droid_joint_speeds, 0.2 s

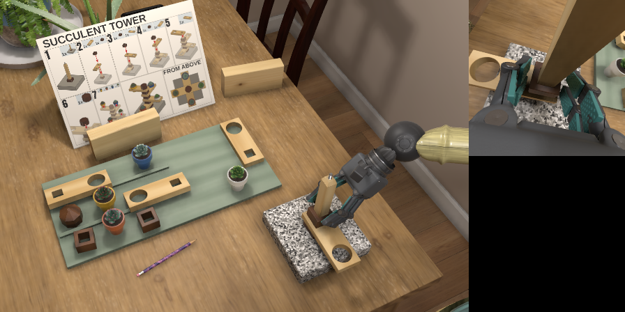R joints 98 74 70 122 125 47 -60, 594 -217 117, 2 72 -69, 100 -2 1, 56. Torso joints 579. Camera 94 272 1123, 56 -29 -78, -43 -90 2

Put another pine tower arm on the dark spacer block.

[0.12, 0.08, 0.04, 0.01, 0.05, 0.17, 0.03, 0.50, 0.001]
